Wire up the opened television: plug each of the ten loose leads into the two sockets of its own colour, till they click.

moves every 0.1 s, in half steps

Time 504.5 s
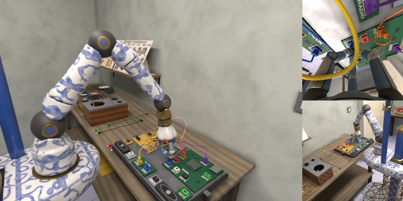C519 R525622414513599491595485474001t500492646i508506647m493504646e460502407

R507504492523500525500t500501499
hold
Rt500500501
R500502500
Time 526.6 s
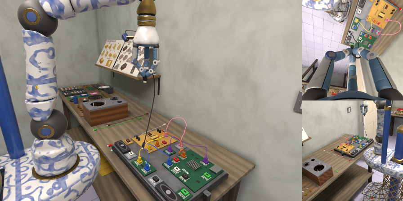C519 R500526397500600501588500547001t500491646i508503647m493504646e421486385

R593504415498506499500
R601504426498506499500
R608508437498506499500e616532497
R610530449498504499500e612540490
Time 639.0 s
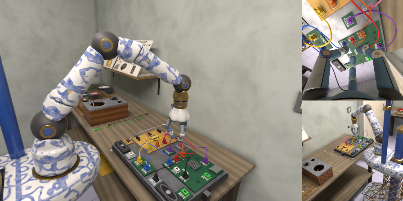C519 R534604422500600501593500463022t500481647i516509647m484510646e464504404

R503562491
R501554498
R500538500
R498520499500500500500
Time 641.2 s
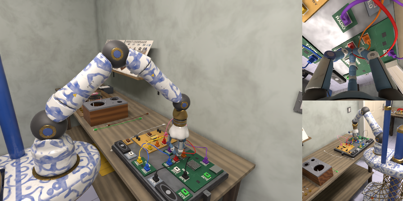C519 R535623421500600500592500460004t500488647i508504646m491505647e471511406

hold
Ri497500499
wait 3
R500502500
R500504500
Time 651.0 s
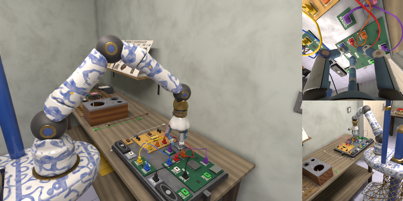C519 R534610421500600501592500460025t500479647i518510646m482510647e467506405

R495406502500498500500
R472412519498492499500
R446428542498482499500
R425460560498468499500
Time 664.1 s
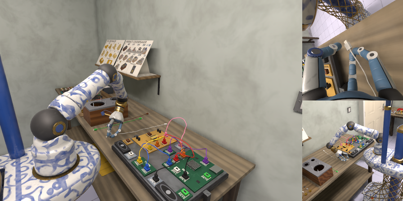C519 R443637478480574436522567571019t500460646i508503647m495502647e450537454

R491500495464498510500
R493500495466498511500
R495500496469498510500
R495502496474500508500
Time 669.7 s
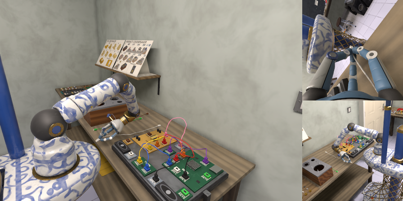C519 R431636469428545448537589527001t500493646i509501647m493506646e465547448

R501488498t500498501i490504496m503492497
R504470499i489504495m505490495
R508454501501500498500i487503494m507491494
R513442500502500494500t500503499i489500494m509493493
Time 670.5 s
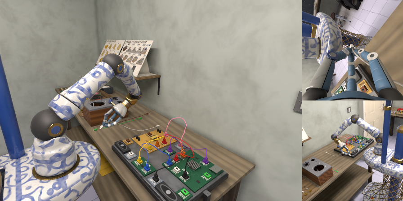C519 R440611469436562454551578535000t500491648i505506646m492501645e460524439

R565400490524502462500t500502499
R572398488526502458500
R576404483526502458500
R576410472526502458500
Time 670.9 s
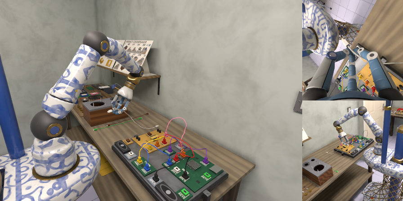C519 R457590466459587471572550548000t500491648i506504646m493502646e450503421

R576432449526502456500
R570466419526502456500
R560500400526502458500t500501499
R548526392526502458500
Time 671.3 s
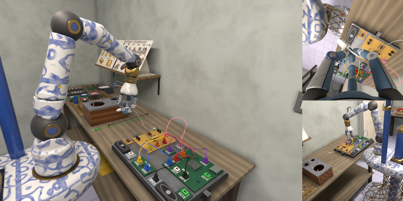C519 R473586449489599492584513553000t500491647i506504646m493502646e434490401

R538546397524502464500
R531556409516500474500
R525566432508500484500
R514574461
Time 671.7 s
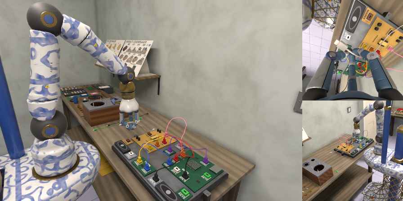C519 R479599432506600504585493552001t500490647i506504646m493502646e423486390

R505572481501500498500
R503564491
R501552496
R501540498
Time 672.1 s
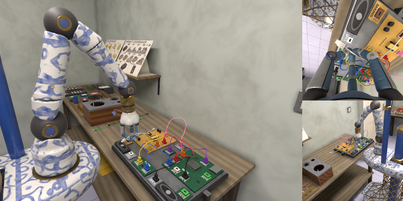C519 R480612430506600504585493553001t500490647i506504646m493502646e432488395

R500526500
hold
R500502500
hold
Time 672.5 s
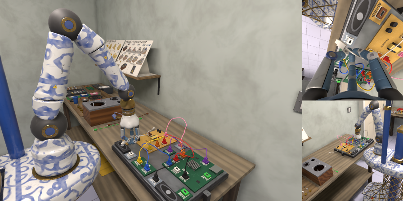C519 R480615430506600504585493553001t500490647i506504646m493502646e435489396

hold
hold
hold
hold
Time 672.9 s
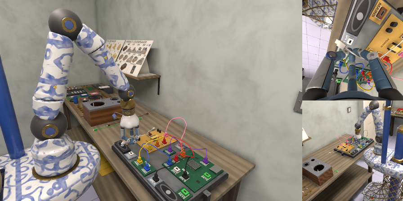C519 R480615430506600504585493553001t500490647i506504646m493502646e435489396

R498484506
R498468512
R496456516
R495452519
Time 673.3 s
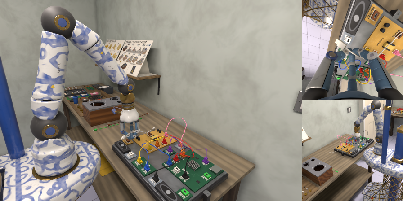C519 R479607432506600504585492553001t500490647i506504646m493502646e431488394

R492448529499500502500
R486446538
R480456550499500502500
R471468562499498504500
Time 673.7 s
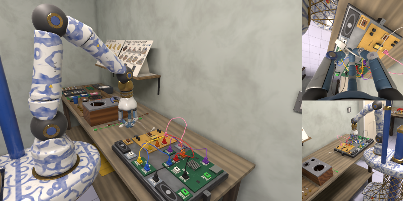C519 R476597442505600503585494553001t500490647i506504646m493502646e425487393

R467484569
R464496570499498504500
R461502571
R461504571499498504500
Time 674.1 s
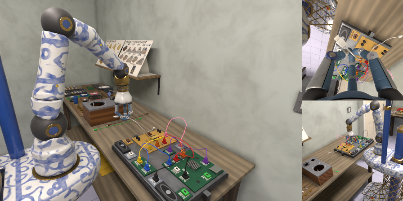C519 R467596457503600501584497554000t500490647i506504646m493503646e428488398

R461504571
R461504571501500504500
R461504571499498504500
R462506569
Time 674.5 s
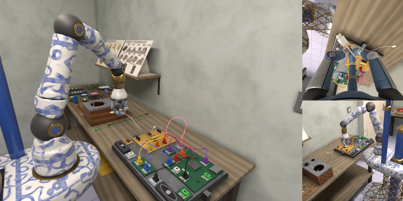C519 R459597473501600499583500555000t500490647i506504646m493503646e432491407

R461514567501498503500
R461526560501498504500
R465546545
R471564528499500504500
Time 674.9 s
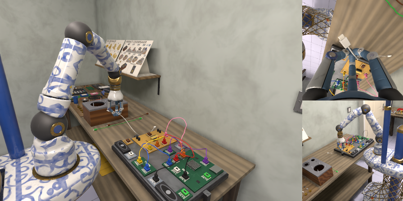C519 R450605484499600499583502556000t500490647i506504646m493503646e435496418

R474572512499498504500
R480576503
R480576497501498503500
R480574497
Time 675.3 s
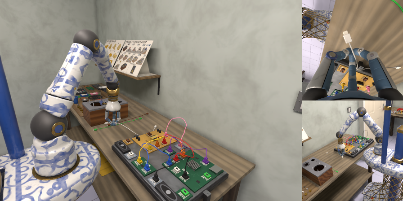C519 R445622485496600498582504557000t500490647i506504646m493503646e439502427

R482570498499500502500
R484564498
R484556496
R487548495e510522525
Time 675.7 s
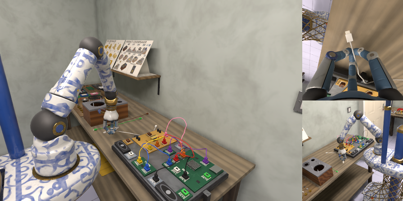C519 R442636484496600497582505557001t500490647i507504646m493503646e440508435

R489540494
R489534494
R489526494
R493518495
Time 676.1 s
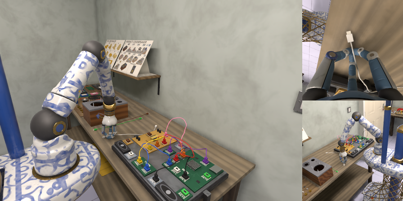C519 R439642483496600497582505557001t500490647i507504646m493503646e441511439

hold
hold
Rt500502499
R500500500
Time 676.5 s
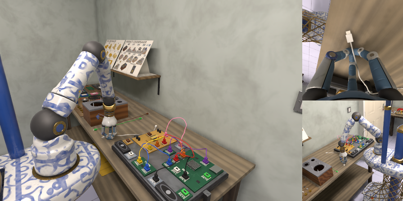C519 R439643483496600497582505557000t500491647i507504646m493503646e441512440

hold
hold
hold
Rt500493499i506503500m495504500
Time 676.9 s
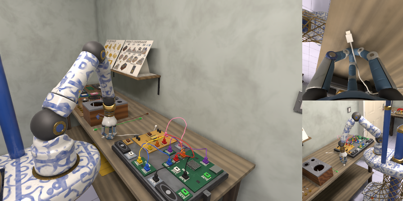C519 R439643483496600497582505557001t500491647i507504646m493503646e441512440

hold
Rt500493499i506503500m495504500
Rt500491499i506503499m494504499
Rt500490500i506504499m494503499
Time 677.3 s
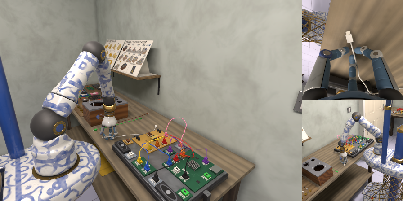C519 R439643483496600497582505557017t500480645i514507645m487508645e441512440

Rt500488501i506504500m494504500
Rt500486501i508505501m492505501
Rt500486501i509505502m491505502
Rt500490500i509505501m491505501
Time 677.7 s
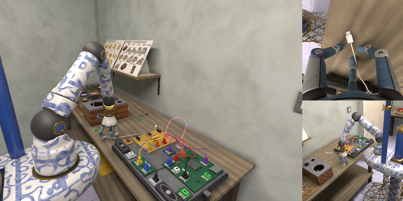C519 R439643483496600497582505557038t500466647i521512646m479512646e441512440

Ri507504501m491505501
Ri509505501m491505501
Ri509506501m490506501
Ri509506500m490506501
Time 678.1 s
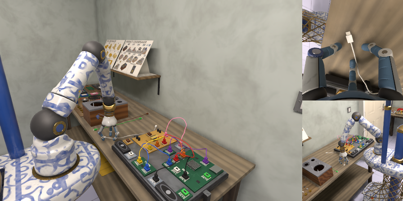C519 R439643483496600497582505557057t500461646i531518647m470517646e441512440

Ri506504500
R500500500i497498500m502499500
R501488498i496498500m502499500
R499476497
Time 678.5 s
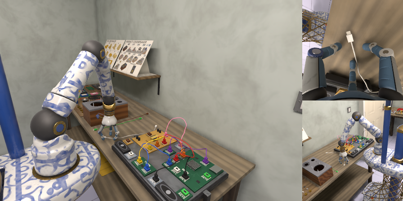C519 R439641483496600497582505557058t500461646i531518647m469518647e440511439

R494468494503500497500
R488468487504500495500
R485476484504500495500
R488484487
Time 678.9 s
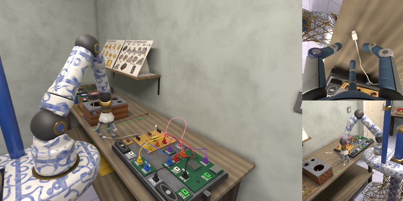C519 R437636480499600500582501557057t500461646i530518647m469518647e436505434

R494492494501500498500
R497498497
hold
hold
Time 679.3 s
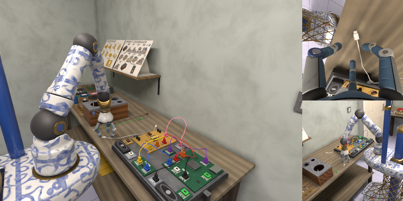C519 R436635479500600500582500557057t500461646i530518647m469518647e435504433

R500500506500518500500
R498500510499538502500
R498500512499552502500
R498500510499560502500
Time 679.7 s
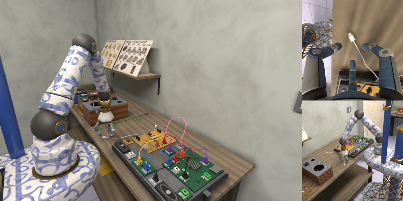C519 R436635481499600500596501529057t500461646i530518647m469518647e433505435

R498500510499564502500
R498500510499562502500
R498500510500550500500
R498500510502538501500
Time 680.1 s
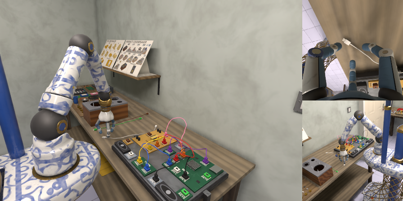C519 R435635484499600500599501487057t500461646i530518647m469518647e429506437

R498500506502520501500
R499500502500506500500
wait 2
Ri500499500
hold
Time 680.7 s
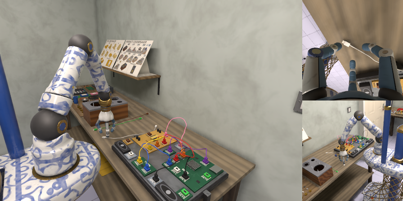C519 R435635484498600501598502481057t500461646i530517647m469518647e428506437

hold
hold
Ri499500500
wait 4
R500508500i494496502m506497502
R500518500
R500524500i494496502m506496502
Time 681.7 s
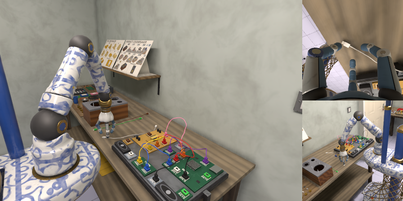C519 R435637484498600500598502481052t500461646i526515648m472516648e429507439

R500524500i494496501m506496501
R500520500i493496500m507496501
R501518498i492495499m508496500
R500514500i491495499m509495499
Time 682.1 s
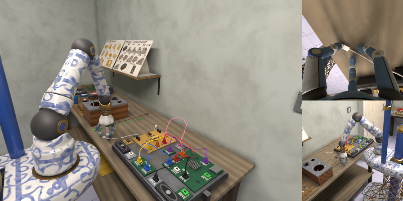C519 R435642484498600500598502481040t500461646i519511649m480512649e429510442

R500510500i491495498m510494498
Ri491495497m509494497
Ri491495497m509494497
Ri494497498m509494497
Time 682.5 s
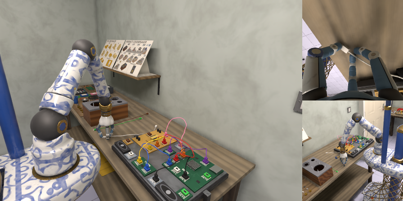C519 R435643484498600500598502481024t500461646i509505646m490506647e429510442

Rt500499501m508495498
hold
R501498498501500503500t500500501m502499499
R503496499503500516500t500501500m501500499
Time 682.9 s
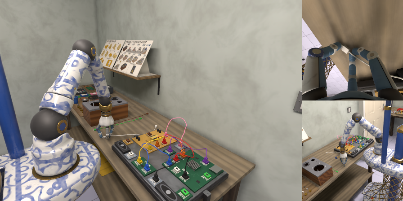C519 R435643484498600501598502481020t500460647i507503646m494502646e430510442

R504492499504498529500m501501499
R507488498506498536500
R507484498508498537500m501500499
R504482499508498537500
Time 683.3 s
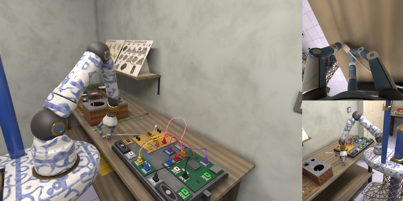C519 R435641484474597504595526483020t500461647i507503646m493503646e449512436

R504484499507500539500
R506488500507500539500
R506490500507498539500e585548465
R504492499507498539500
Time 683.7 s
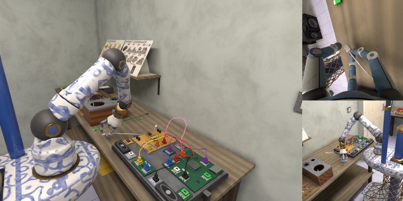C519 R435638484448585508584552486020t500461647i507503646m493503646e466520429

R505494498507500539500
R503498499508500537500
R504500499506498536500
R504500499507498534500
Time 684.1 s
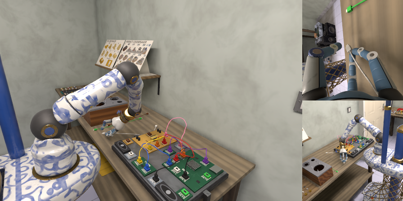C519 R435636484427567511566574490020t500461647i507503646m493503646e480532424

R504500499505500532500
R503500497505500527500
R501502498504500523500
R500500500502500513500
